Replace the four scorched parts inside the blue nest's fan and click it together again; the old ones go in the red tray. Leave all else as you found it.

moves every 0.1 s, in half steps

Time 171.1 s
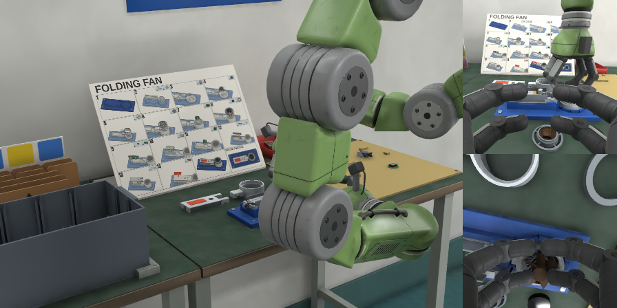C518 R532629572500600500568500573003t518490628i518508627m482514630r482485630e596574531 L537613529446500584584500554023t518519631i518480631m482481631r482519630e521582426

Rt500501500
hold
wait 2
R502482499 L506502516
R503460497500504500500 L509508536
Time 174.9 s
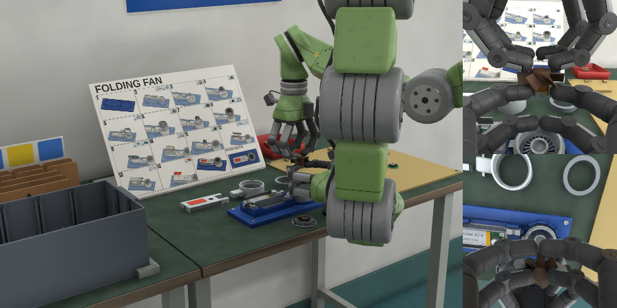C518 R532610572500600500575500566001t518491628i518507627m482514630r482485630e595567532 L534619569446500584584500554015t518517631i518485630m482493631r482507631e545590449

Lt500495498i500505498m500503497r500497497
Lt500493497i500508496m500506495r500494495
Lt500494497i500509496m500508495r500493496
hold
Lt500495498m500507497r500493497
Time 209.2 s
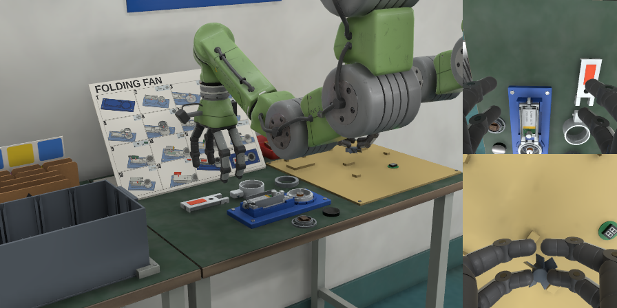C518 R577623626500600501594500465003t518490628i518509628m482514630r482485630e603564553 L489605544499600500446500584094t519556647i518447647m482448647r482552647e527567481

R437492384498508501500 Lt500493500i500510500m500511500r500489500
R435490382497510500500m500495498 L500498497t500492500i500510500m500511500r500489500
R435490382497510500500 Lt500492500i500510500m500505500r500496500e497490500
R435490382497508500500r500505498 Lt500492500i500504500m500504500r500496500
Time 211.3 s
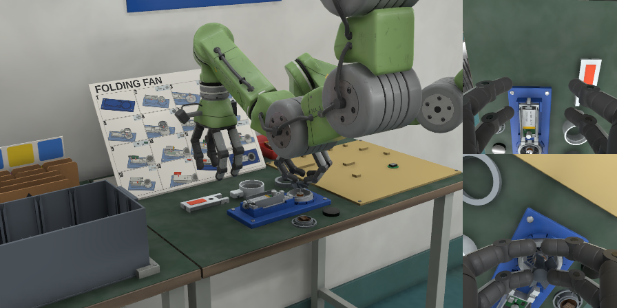C518 R538625573500600500589500455003t518490628i518509628m482514630r482485630e601571529 L489605544499600500446500584060t518538646i518462647m482462647r482538647e527566481

R502502499
R500502497
R502504499
R502504499
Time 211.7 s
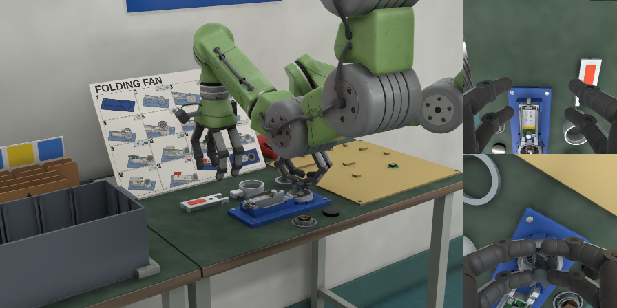C518 R538626573500600500589500455003t518490628i518509628m482514630r482485630e601571529 L489605544499600500446500584060t518538646i518462647m482462647r482538647e527566481

R502506499
hold
R502504499
hold
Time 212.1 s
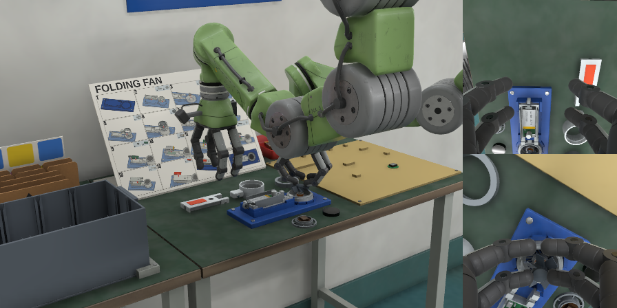C518 R538627573500600500589500455003t518490628i518509628m482514630r482485630e601572529 L489605544499600500446500584060t518538646i518462647m482462647r482538647e527566481

hold
hold
hold
hold
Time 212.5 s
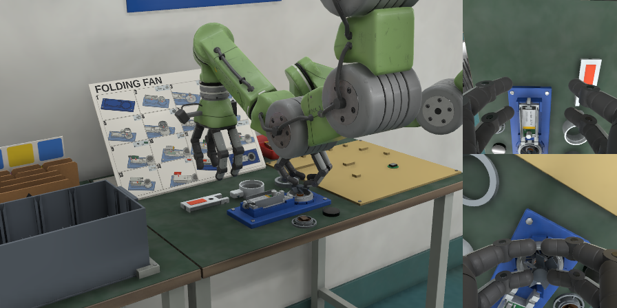C518 R538628573500600500589500455003t518490628i518509628m482514630r482485630e601572529 L489605544499600500446500584060t518538646i518462647m482462647r482538647e527566481

Rt500499501
Rt500498501i500503501m500497498r500503498
Rt500495502i500506502m500501500r500499500
Rt500494502i500508503m500503501r500498501
Rr500497501
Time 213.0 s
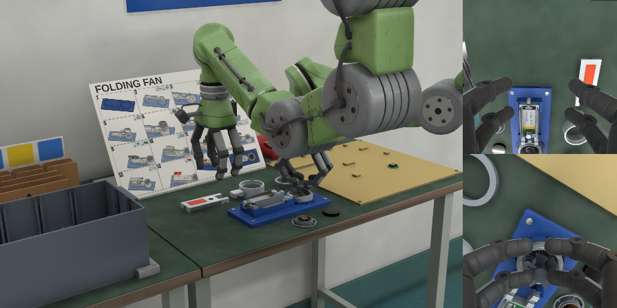C518 R538628573500600500589500455013t518485630i518514629m482515630r482485630e601572529 L489605544499600500446500584060t518538646i518462647m482462647r482538647e527566481

hold
Rm500501500r500499500
hold
R500498497
R498496494500502500500
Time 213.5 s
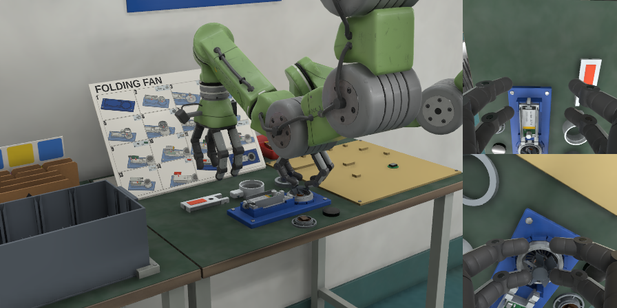C518 R538627573500600500589500454018t518483631i518517631m482517631r482483631e601572529 L489605544499600500446500584060t518538646i518462647m482462647r482538647e527566481

R498494491
R498494494
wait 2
Rt500501500i500499500m500499500r500501500
Rt500506500i500495500m500495500r500505500
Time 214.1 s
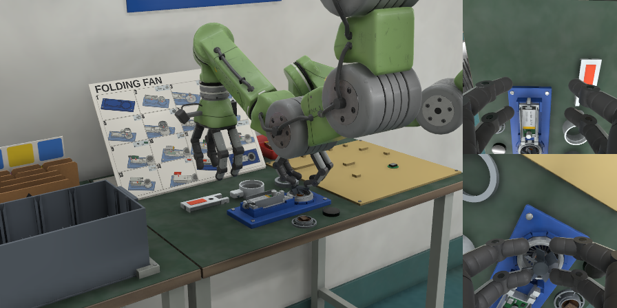C518 R537627572500600500589500454018t518483631i518517631m482517631r482483631e601572529 L489605544499600500446500584060t518538646i518462647m482462647r482538647e527566481

hold
Ri500495500m500495500r500505500
Rt500503500i500495500m500495500r500505500
Rt500503500i500495500m500495500r500505500
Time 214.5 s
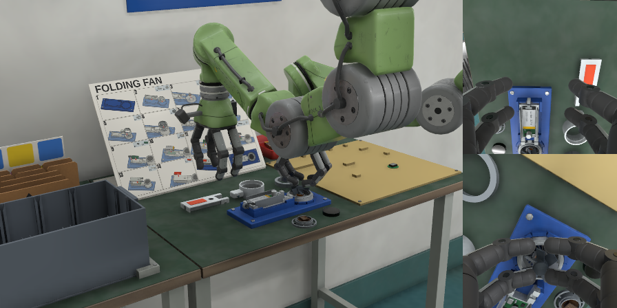C518 R537627572500600500589500454008t518488631i518512631m482512631r482488631e601572529 L489605544499600500446500584060t518538646i518462647m482462647r482538647e527566481

Rt500503500i500495500m500495500r500505500
Rt500504500i500495500m500495500r500505500
Rt500504500i500496500m500496500r500505500
R502504499t500504500
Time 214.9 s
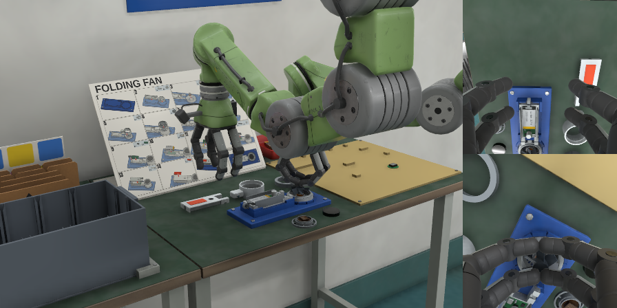C518 R537627572500600500589500454000t518493631i518506631m482507631r482493631e601572529 L489605544499600500446500584060t518538646i518462647m482462647r482538647e527566481

R502510499t500507495i500487492m500487492r500513492
R502514499t500503497i500492496m500492496r500507496
R503518497t500502499i500495498m500495498r500504498
R503524497t500501499m500496498
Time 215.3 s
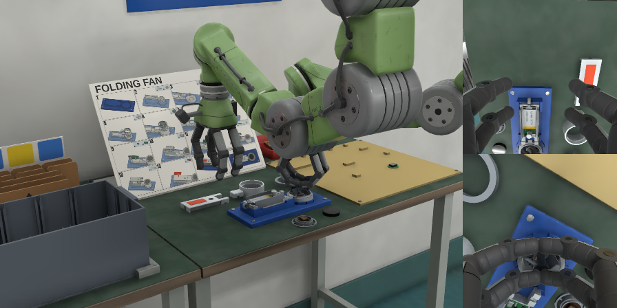C518 R537628572499600500589501454000t518493631i518505631m482506630r482494630e601572529 L489605544499600500446500584060t518538646i518462647m482462647r482538647e527566481

R503530497i500497498m500496499r500504499
R505536496r500503499
R506540498m500497501r500502501
R507540496
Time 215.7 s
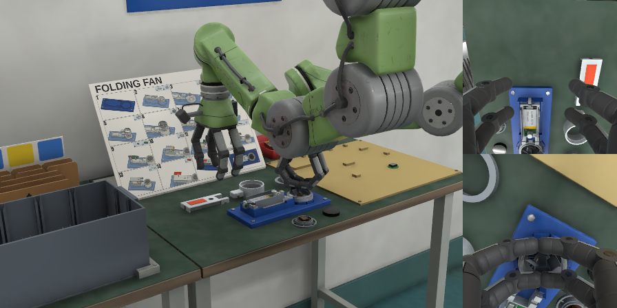C518 R537629572498600500589502454000t518493631i518505631m482506626r482495626e601573529 L489605544499600500446500584060t518538646i518462647m482462647r482538647e527566481

Rm500497503
Rr500501503
Ri500497498
R507536496t500501499m500498504
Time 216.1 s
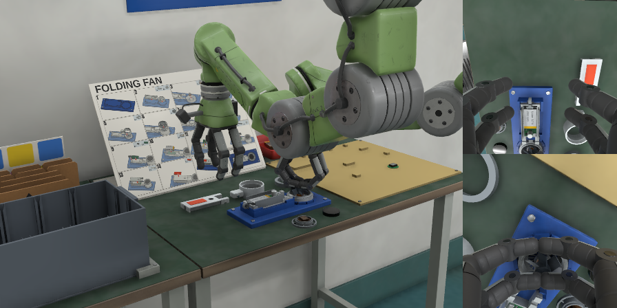C518 R537629572498600499589502454000t518493631i518505631m482506625r482494625e601573529 L489605544499600500446500584060t518538646i518462647m482462647r482538647e527566481

R506522498t500500499i500499498m500500504r500499504
R506498498t500495499i500505499m500506505r500493505
R514464507502492496500t500491500i500511500m500512505r500487505 L503504516
R526426522503480497500t500491500i500512500m500513504r500487504e503490500 L513506534e498488520
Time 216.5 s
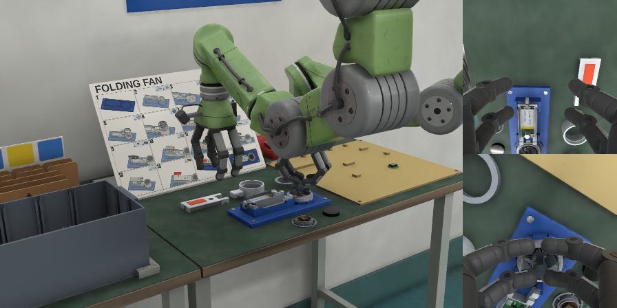C518 R538627573500600499590500456005t518488630i518509630m482511629r482489629e601572529 L489606545500600500446500584060t518538646i518462647m482462647r482538647e526567482

R550414544502462499500i500509501e498496507 L525508555e498484535
R578428562500444500500i500504500m500503501r500497500 L535512573
R593446574499434498500 L538514586
R592454577500434497500m500499500r500501500 L536516590
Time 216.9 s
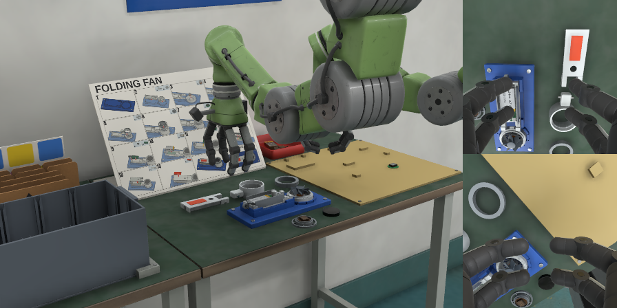C518 R554611587499600499600501496019t518482630i518517630m482519631r482481630e604568531 L496608562499600499446500584060t518538646i518462647m482462647r482538647e526564492

R577464564502444499500t500501500 L535520588502500499500
R557472546502458499500m500499500e511448507 L538522586e500492537
R533484524500476497500i500499500m500499500r500501500e504460505 L541532578
R514492507502490499500 L545548564
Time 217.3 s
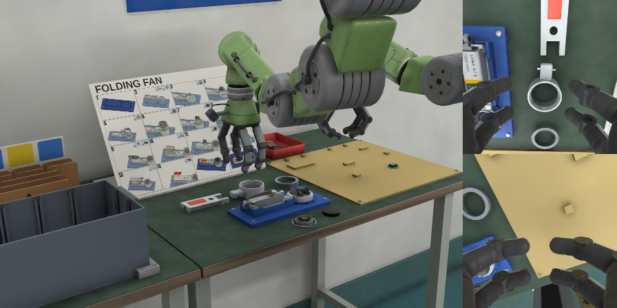C518 R564606596500600499598500522018t518483630i518517630m482518631r482482631e606559533 L504615579500600499446501584060t518538646i518462647m482462647r482538647e527561505

Rm500499500r500501500 L536556540
R500496497m500499500r500501500 L521552519
L508538504
hold
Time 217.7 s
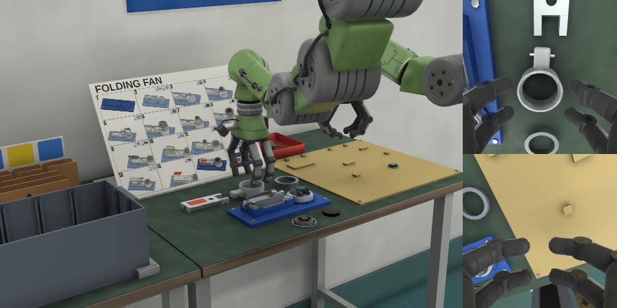C518 R564606596500600500598500522017t518483630i518517630m482517630r482483630e606559532 L508624584500600499446501584060t518538646i518462647m482462647r482538647e528561510

L500502497
hold
L500500497
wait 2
L496498495
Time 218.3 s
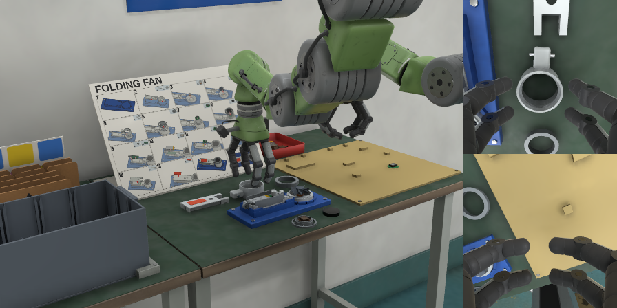C518 R564606596500600500598500522017t518483630i518517630m482517630r482483630e606559533 L508625584500600500446500584060t518538646i518462647m482462647r482538647e529561509

hold
hold
hold
L503514497500504500500
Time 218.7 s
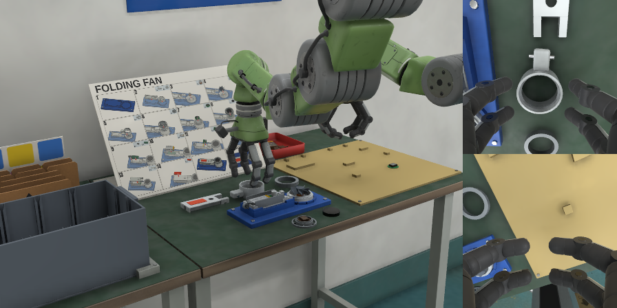C518 R564606596500600500598500522017t518483630i518517630m482517630r482483630e606559533 L507624584500600500446500584060t518538646i518462647m482462647r482538647e528562509

L504528499500506500500
L504534499e501494504
L503530500
L502516499
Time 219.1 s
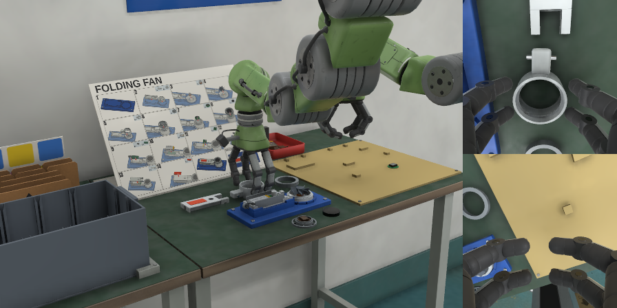C518 R564606596500600500598500522017t518483630i518517630m482517630r482483630e606559532 L508631584500600499448501586060t518538646i518462647m482462647r482538647e528561510

L500506497
hold
hold
Lt500497500i500503500m500503500r500497500
Lt500495500i500505500m500505500r500495500
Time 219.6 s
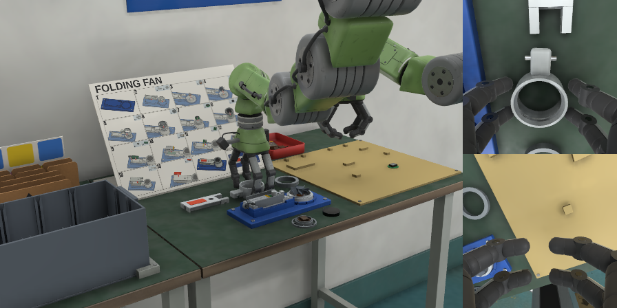C518 R564606596500600500598500522017t518483630i518517630m482517630r482483630e606559532 L508632584500600499448500586059t518538646i518462647m482463647r482537647e528561510

Lt500495500i500505500r500495500
Lt500495500i500505500m500505500r500495500
Lt500495500i500506500m500505500r500495500
Lt500495500i500506500m500505500r500495500
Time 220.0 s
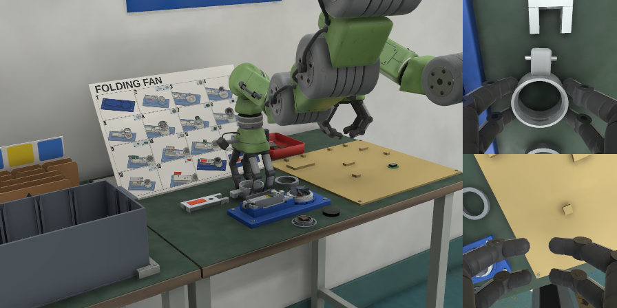C518 R564606596500600500598500522017t518483630i518517630m482517630r482483630e606559532 L508632584500600500448500586047t518532647i518468647m482468647r482532647e528561510

Lt500499500i500501500m500501500r500499500
Lt500494499i500510498m500510498r500490498
Lt500487496i500520494m500519494r500480494
Lt500482495i500527491m500526492r500473491
hold
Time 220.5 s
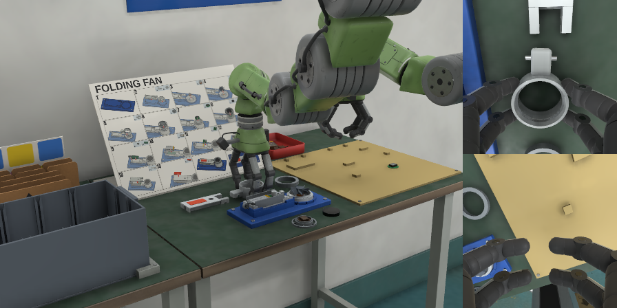C518 R564606596500600500598500522017t518483630i518517630m482517630r482483630e606559532 L508632584500600500448500586042t519529646i518471646m482471646r482529646e528561510

Li500525492r500475492
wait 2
L500478497
L503456495
L518438487
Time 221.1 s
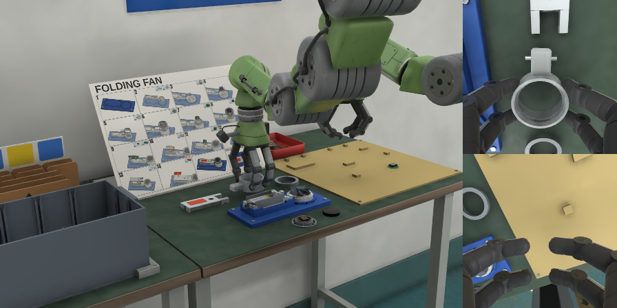C518 R564606596500600500598500522017t518483630i518517630m482517630r482483630e606559532 L509626584500600500448500585042t519529646i518471646m482471646r482529646e529561509

L541434474
L571450457500498500500
R500498497500500500500 L593476443
L599494438498498501500
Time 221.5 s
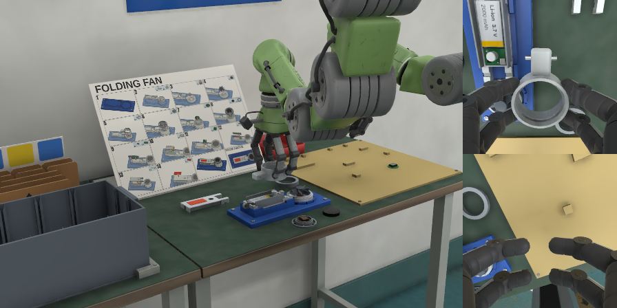C518 R564606596500600500598500522017t518483630i518517630m482517630r482483630e606559533 L521618576500600501447499585042t519529646i518471646m482471646r482529646e536566501

L592500444497498500500
L565512462499498498500
L535522479499498498500
L512520490
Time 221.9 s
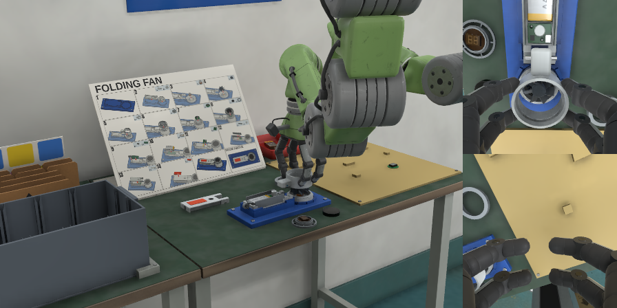C518 R564606596500600500598500522017t518483630i518517630m482517630r482483630e606559533 L535620568499600500446500584042t519529646i518471646m482471646r482529646e542572493

hold
hold
hold
hold
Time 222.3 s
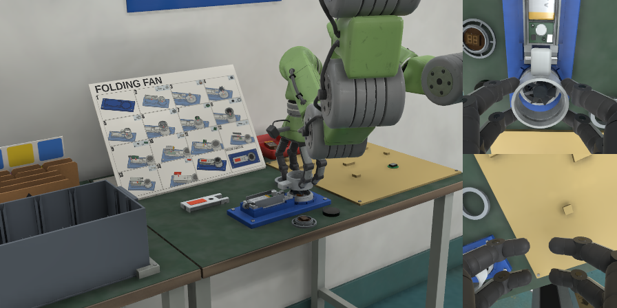C518 R564606596500600500598500522017t518483630i518517630m482517630r482483630e606559533 L535621568500600500446500584042t519529646i518471646m482471646r482529646e542572492

hold
L500508497
L500516497500502500500
L499516498
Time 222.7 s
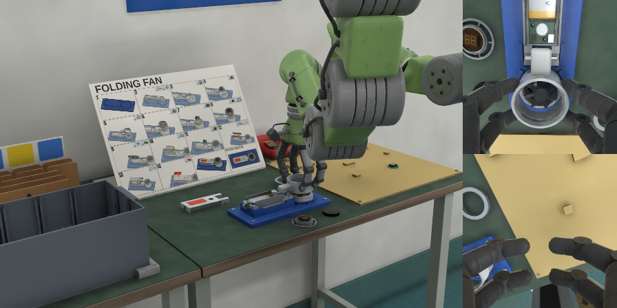C518 R564606596500600500598500522017t518483630i518517630m482517630r482483630e606559533 L535623568500600500446500584042t519529646i518471646m482471646r482529646e542572492

L500510500
L500504497
L503502495
L502502496
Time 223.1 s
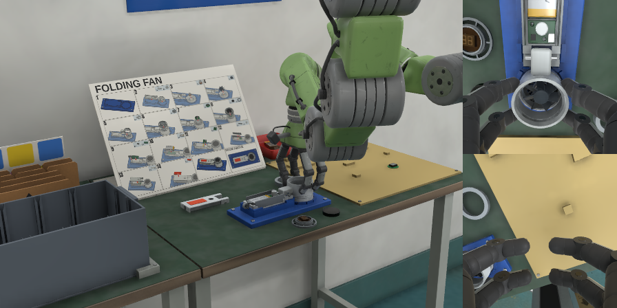C518 R564606596500600500598500522017t518483630i518517630m482517630r482483630e606559533 L536625568500600500447500585042t519529646i518471646m482471646r482529646e542573492

hold
L499502498
L499504498
L500504497
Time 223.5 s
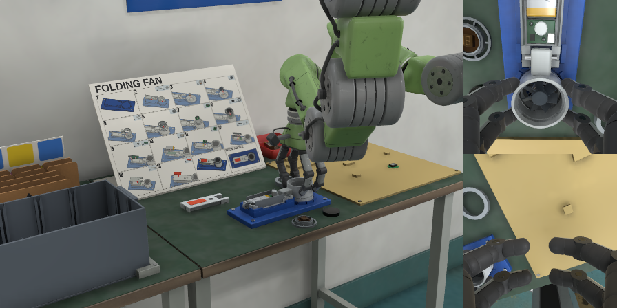C518 R564606596500600500598500522017t518483630i518517630m482517630r482483630e606559533 L535625568500600500447500585042t519529646i518471646m482471646r482529646e542573492

L500504497
hold
hold
hold
L500506497t499480494i501529490m501528491r501471490
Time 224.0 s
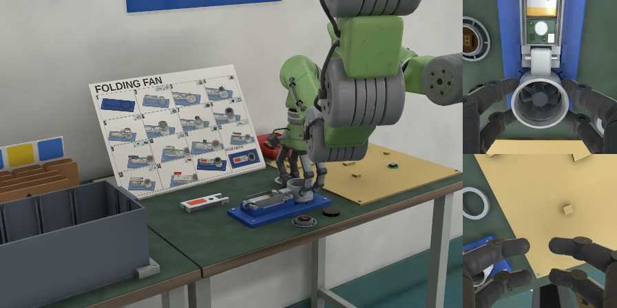C518 R564606596500600500598500522017t518483630i518517630m482517630r482483630e606559533 L536626568500600500447500585042t519529646i518471646m482471646r482529646e542573492

L500512497t499474491i501537485m501535486r501463485
L500516497t499474490i501538484m501537485r501462484
L499520496m501537485r501463484
L499526496i501539483m501537484r501463484
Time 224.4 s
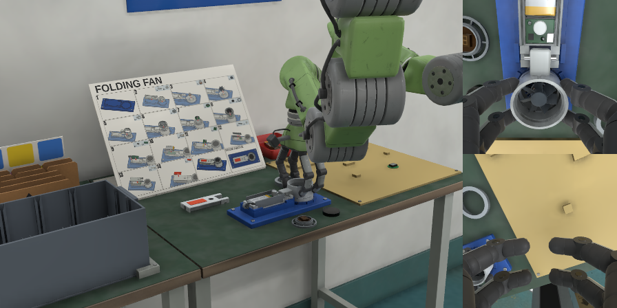C518 R564606595500600500598500522017t518483630i518517630m482517630r482483630e606559533 L535626568500600501447499585041t519528646i518471646m482471646r482528646e542573492

L501530494
hold
hold
L500512497t500481494i500530490m500529490r500471490
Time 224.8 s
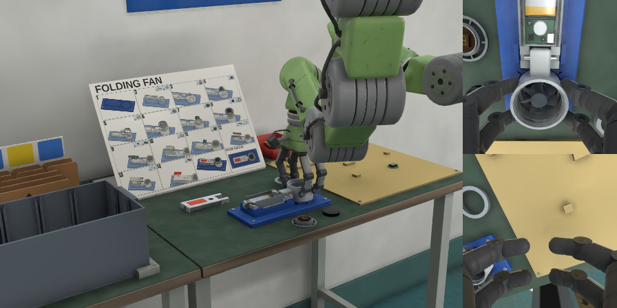C518 R564606595500600500598500522017t518483630i518517630m482517630r482483630e606559533 L535626568500600501447499585041t519528645i518471646m482471645r482528646e542573492

L500500497t500493498i500511498m500510498r500490498
L500498497t500501500i500500501m500500501r500500501
Li500499500m500499500r500501500
Lt500502500i500499500m500499500r500501500
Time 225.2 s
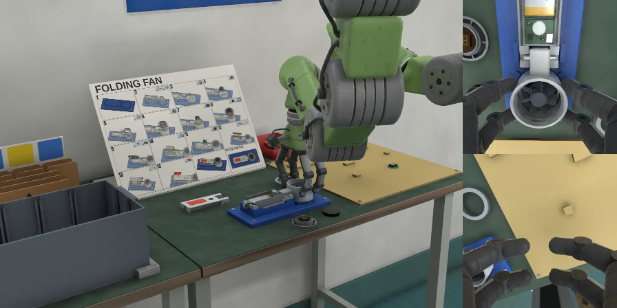C518 R564606596500600500598500522017t518483630i518517630m482517630r482483630e606559533 L535626569500600500447500585045t519530646i518468647m482469646r482530646e542573492

Lt500502500i500499500m500499500r500502500
Lt499506500i500496500m500495500r500506500
Lt499509501i500492500m500492500r500509500
Li500493500r500508500
